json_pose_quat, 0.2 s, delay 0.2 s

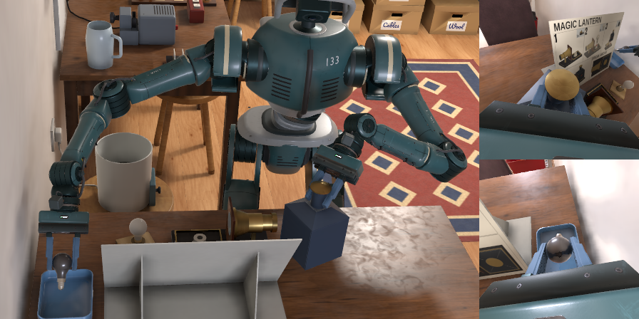R 606 -574 107, 71 3 -70, 13 -99 8, 43. L 498 4 246, 67 -49 -57, -59 -81 1, 35. Base. Camera 1919 -302 1314, -82 7 -56, 3 100 8
{"right": {"position": [0.606, -0.574, 0.107], "rotation": [0.014, 0.920, 0.076, 0.384], "gripper": 0.043}, "left": {"position": [0.498, 0.004, 0.246], "rotation": [0.147, 0.842, -0.271, 0.443], "gripper": 0.035}, "base": [0.000, 0.000, 0.000]}

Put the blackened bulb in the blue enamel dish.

{"right": {"position": [0.612, -0.582, 0.103], "rotation": [-0.013, 0.918, 0.024, 0.395], "gripper": 0.039}, "left": {"position": [0.498, 0.004, 0.247], "gripper": 0.000}}
